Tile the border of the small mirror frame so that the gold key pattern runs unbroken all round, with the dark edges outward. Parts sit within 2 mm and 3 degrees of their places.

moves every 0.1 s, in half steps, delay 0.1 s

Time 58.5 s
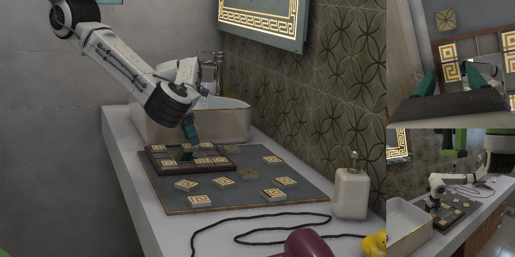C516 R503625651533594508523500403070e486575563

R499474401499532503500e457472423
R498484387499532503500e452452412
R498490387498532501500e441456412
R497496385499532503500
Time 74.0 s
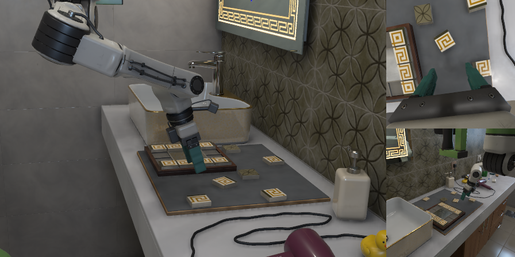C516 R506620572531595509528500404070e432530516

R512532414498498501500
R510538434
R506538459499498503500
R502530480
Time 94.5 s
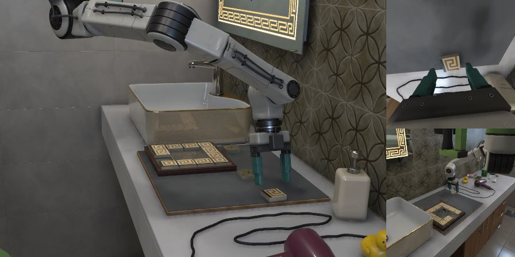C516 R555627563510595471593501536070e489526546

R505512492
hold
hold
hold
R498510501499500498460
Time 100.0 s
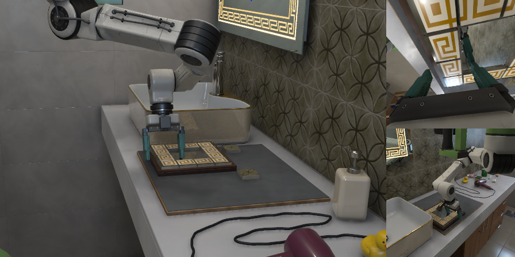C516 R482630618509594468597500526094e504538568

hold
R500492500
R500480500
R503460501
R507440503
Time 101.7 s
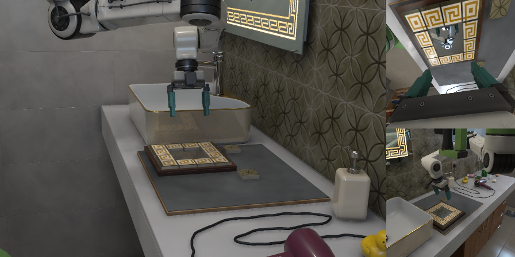C516 R500599629509594468597500526094e505514571

hold
hold
hold
hold
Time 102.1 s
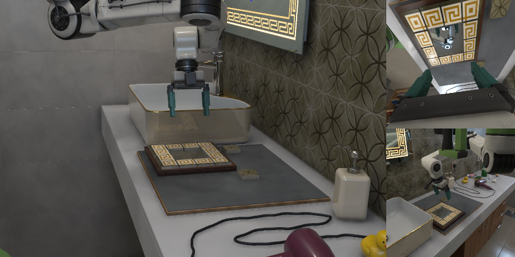C516 R500599629509594468597500526094e505514571

hold
hold
hold
hold
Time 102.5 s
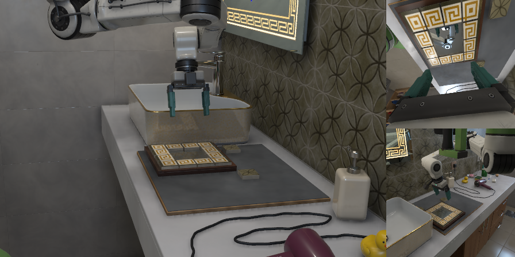C516 R500599629509594468597500526094e505514571

done
